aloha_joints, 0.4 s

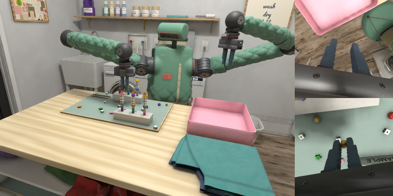R joints -35 115 50 134 113 -85 -111, 517 -305 982, 0 0 -100, 15 99 0, 12. L joints 133 58 -97 124 -55 102 12, 519 244 1151, 0 0 -100, -83 -56 0, 27. Torso joints 479. Camera 1542 -135 1322, -93 -3 -36, -5 100 3
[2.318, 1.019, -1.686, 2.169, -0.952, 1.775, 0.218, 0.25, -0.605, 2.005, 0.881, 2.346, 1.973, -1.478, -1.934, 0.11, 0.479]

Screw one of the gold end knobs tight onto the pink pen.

[2.318, 1.019, -1.686, 2.169, -0.953, 1.775, 0.218, 0.25, -0.550, 2.043, 0.992, 2.376, 2.108, -1.528, -2.161, 0.08, 0.479]
